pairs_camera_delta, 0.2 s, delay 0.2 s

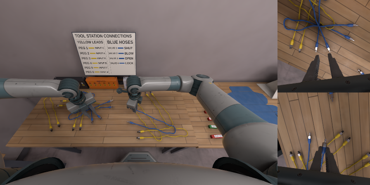R -25 120 675, 0 61 79, 32 -75 58, 12. L -306 142 629, 0 62 79, 80 -47 37, 30. Base. Head 0 52. Camera 701, 0 -61 -79

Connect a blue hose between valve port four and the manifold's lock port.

R: position x=+27 y=-23 z=+1 rotation rx=-0.5 ry=+6.4 rz=+8.4 grip=-12 | L: position x=+38 y=+4 z=+3 rotation rx=+0.1 ry=+30.0 rz=+38.5 | base forward=+0 left=+0 turn_left=+0.0
